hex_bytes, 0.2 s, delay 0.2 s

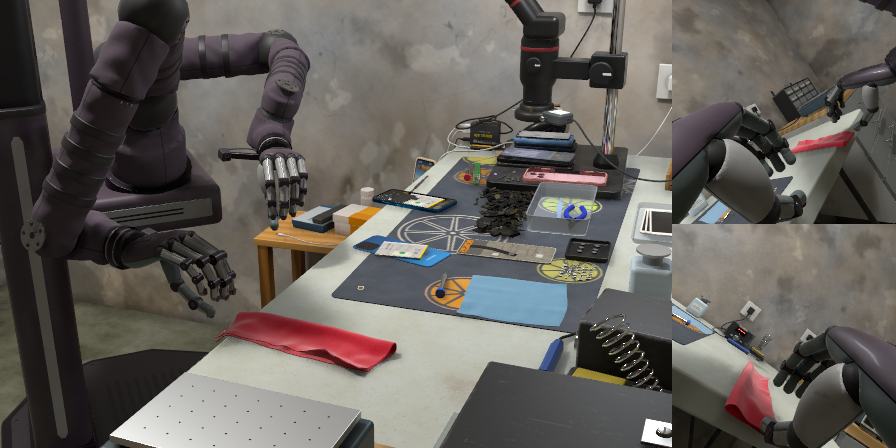R -188 528 1151, 65 67 -36, 59 -74 -32, 36, tips 15 17 139, 21 68 140, 4 68 140, -12 69 136, -27 71 120. L -117 490 1391, 7 74 -67, -18 67 72, 30, tips 15 -20 140, 21 -65 141, 4 -65 141, -13 -65 136, -27 -68 121. Camera 564, -1 34 94, 100 3 0

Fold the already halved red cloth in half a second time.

7FE79A84E7C98187FCAF98008008008008008008008008008008008008008008008047FE802800800800BD7800800800800800800800800800800800800800800800
